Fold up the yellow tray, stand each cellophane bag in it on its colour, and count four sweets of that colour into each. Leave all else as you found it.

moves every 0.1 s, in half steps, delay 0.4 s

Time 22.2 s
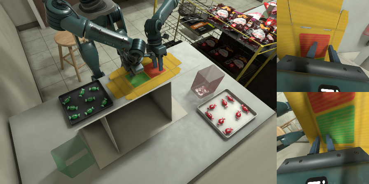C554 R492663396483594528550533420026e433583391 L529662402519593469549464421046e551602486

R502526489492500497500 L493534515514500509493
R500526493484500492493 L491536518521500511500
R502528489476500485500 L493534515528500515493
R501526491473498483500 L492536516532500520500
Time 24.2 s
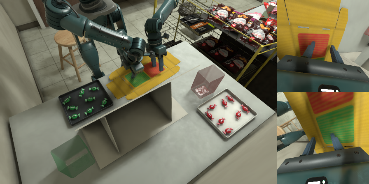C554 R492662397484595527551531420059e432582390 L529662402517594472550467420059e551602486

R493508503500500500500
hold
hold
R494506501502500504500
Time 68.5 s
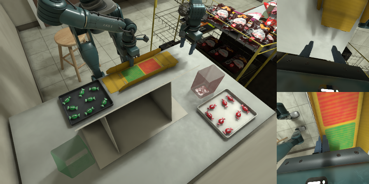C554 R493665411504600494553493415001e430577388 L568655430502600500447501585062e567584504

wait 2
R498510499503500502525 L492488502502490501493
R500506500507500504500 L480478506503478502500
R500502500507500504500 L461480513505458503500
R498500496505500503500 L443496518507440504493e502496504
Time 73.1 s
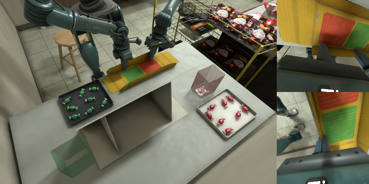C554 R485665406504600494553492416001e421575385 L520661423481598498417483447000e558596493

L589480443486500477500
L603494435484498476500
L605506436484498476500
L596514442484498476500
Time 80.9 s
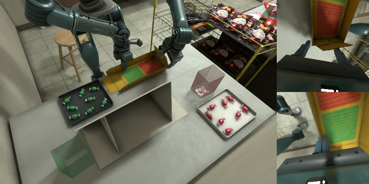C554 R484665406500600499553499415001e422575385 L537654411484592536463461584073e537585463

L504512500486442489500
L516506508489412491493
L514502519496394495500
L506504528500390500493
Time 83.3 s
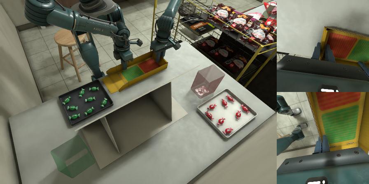C554 R485665406501600499553499415001e422575385 L532662417500600499415499448016e557590486

R500518500502500501525 L504508500501502498504
R500512500
R502508497 L502508501503500499504
L502510501503500499504
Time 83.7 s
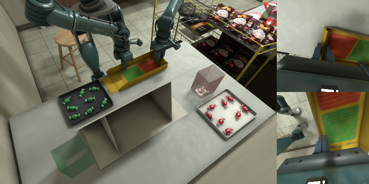C554 R485665406501600499553499415001e422575385 L532662418499600499415499448014e557590487

R500502496 L502508501501502498504
R501474498 L500508500501502498504
R500442496500504500493 L498508499500502500504
R505428484498516499500
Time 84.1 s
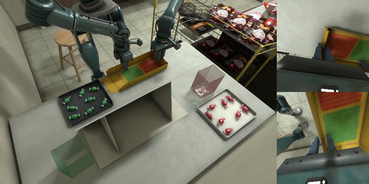C554 R485665406500600500553500415026e422575385 L532662418499600500415499447009e557590487

R509438470497534498493e487464494 L502508501
R518466445494564494500e490474496 L515508510
R523488422492590490495 L534508521
R526502410492604486500 L544508528
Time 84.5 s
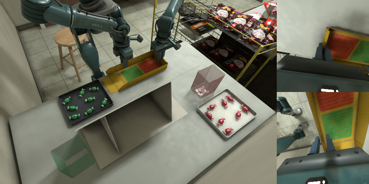C554 R485655405500600499549499413019e419570384 L532662418500600500415500448006e557590487

R530502405494610484497 L542508527
R528504404496612481500e506510502 L529508518
R527504408495608478500 L514510509
R524502421497592479500 L505516503
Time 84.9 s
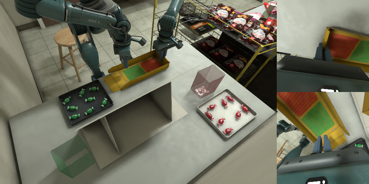C554 R489651391505600493493493400008e418568383 L537662421500600499414499448006e560589491

R520506439499570483500 L503520502
R511530464499540490500
R503556488
R496558507502502501500e508524505
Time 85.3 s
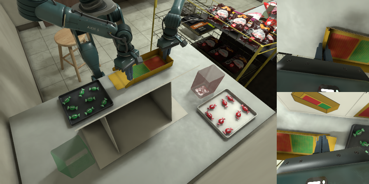C554 R495651372510598484426497433000e419571384 L540662423500600499414499448006e561589493

R491542518505500503500
R480524535508498505500
R470516552512498508500 L503520502
R471510560515500510500
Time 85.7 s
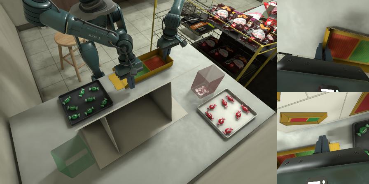C554 R495659368511598483415500448000e421576385 L540663423500600499414500448006e561589493

R483508565515500510500
R501506562514500504500
R522504554514498497500e511506505
R538500541512498489500e514504504
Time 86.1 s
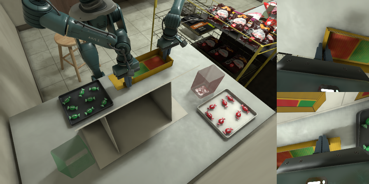C554 R490662377507599490415501447000e419577384 L540663423500600499414500448006e561589493

R549494524510500485500
R552490504506500483500
R549490491502500482500
R530494490
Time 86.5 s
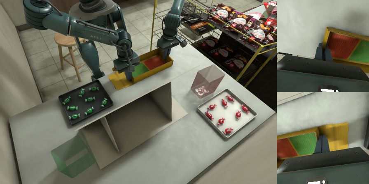C554 R493663389508600500415507447000e420578385 L540663423500600499414500448006e561589493

hold
hold
R503502499
R504502498
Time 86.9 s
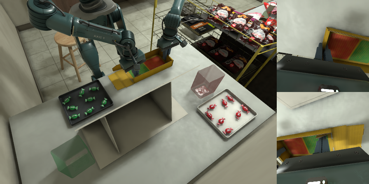C554 R502661389519598502417517447000e422580386 L540663423500600499414500448006e561589493

R506500494498500499500
R508494491
R501474498498500503500
R486456510501500510500
R461454527505500515500
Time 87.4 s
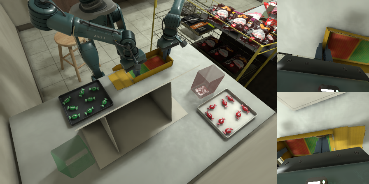C554 R502661389519598502417517447000e422580386 L540663423500600499414500448006e561589493

R438464541509500520500e474466488
R414482554514500523500e463476488
R399496562517498525500e453490489
R395508561519498526500e452496491
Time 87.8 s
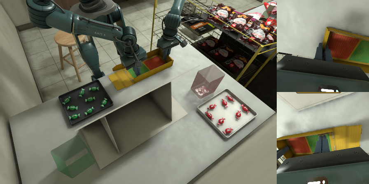C554 R501654390515599501416514447000e421575385 L541663423500600499415499448006e561589493

R405516556516498524500
R434536541513500517500
R463552521507500511500
R488552500502500504500
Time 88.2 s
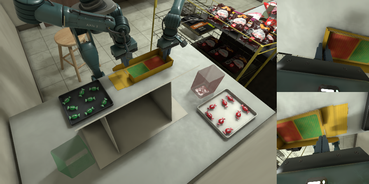C554 R483650401500599511415506447000e412572382 L541663423500600499415500448006e561589493

R508540484497500498500
R524526463492500495500
R535516449487500494500
R546508446486500491500
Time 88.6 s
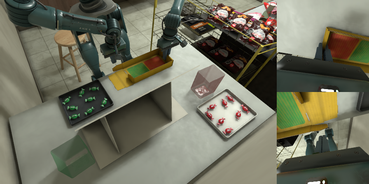C554 R470658409489598517415500447000e409576382 L541663423500600499415500448006e561589493

R553506453486500491500e530496505
R558500473491500487500
R561498494498500485500
R554498515505500484500
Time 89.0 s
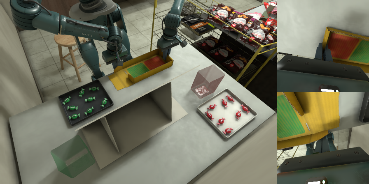C554 R475663401493599511415500447000e412578383 L541663423500600499415500448006e561589493

R544496528510500485500
R528494542513500487500
R513492546514500492500
R504492535511500498500
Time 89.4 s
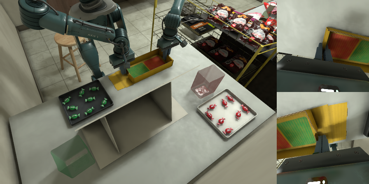C554 R487663397502600507415506447000e418579384 L541663423500600499415500448006e561589493

R500490519
R501472498501500503500
R502452485494504506540e506462494
R492448471492524509540
